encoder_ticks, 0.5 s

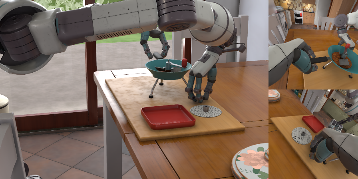R joints -33 133 49 82 125 -102 -154, 701 -415 815, 0 0 -100, -100 2 0, 21, tips 22 38 153, 34 77 154, 9 82 154. L joints 102 34 -61 106 73 -58 53, 742 -99 902, -25 -56 -79, -91 41 0, 30, tips 21 -33 153, 30 -83 155, 6 -83 154. Torso joints 278. Camera -465 -1500 1406, 58 74 -34, 79 -61 1
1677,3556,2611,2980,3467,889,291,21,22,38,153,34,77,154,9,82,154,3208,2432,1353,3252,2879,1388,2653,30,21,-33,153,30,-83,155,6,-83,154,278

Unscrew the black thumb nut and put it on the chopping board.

1675,3557,2611,2977,3468,889,288,33,22,30,153,34,85,154,9,88,154,3208,2432,1353,3251,2879,1387,2653,30,21,-33,153,30,-83,155,6,-83,154,278
